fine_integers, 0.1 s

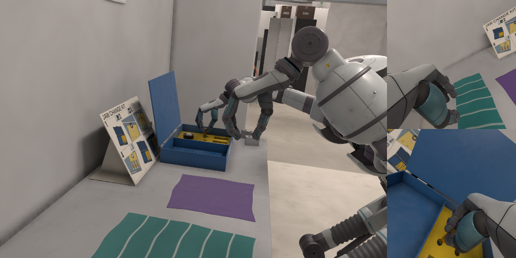R 697 -352 111, 5 -2 -100, 98 -18 5, 5, tips 22 45 153, 34 67 154, 9 74 155. L 642 526 357, 0 0 -100, -100 0 0, 29, tips 22 -33 154, 34 -82 155, 9 -82 155. Base. Camera 796 1386 598, -2 -96 -27, -100 0 8
69662,-35247,11149,23770,19853,445,517,2223,4456,15287,3365,6671,15388,855,7355,15488,64163,52552,35698,-22211,22211,-3,2868,2188,-3317,15360,3376,-8205,15497,869,-8246,15453,0,0,0

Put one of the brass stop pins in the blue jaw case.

69754,-35319,8850,23703,19798,472,0,2312,5984,14797,3239,6131,15223,842,6257,14990,64233,52606,35670,-22209,22216,-4,2836,2180,-3347,15357,3379,-8196,15499,871,-8237,15456,8,1,2
